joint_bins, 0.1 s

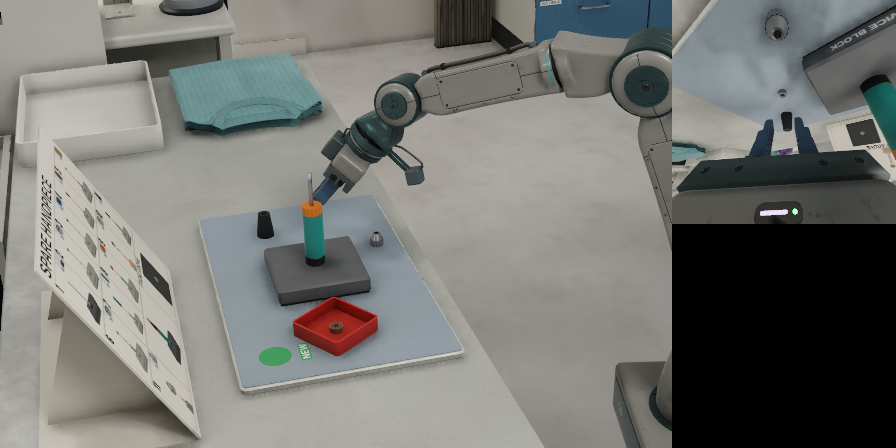R joints 12 12 -9 96 11 33 -13, 633 -187 79, 62 -15 -77, 24 97 1, 29. Torso joints 232. Base. Camera 529 1363 852, 4 -88 -47, -100 -2 -5

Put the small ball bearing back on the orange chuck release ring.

128 128 128 128 128 128 128 68 128 128 128 128
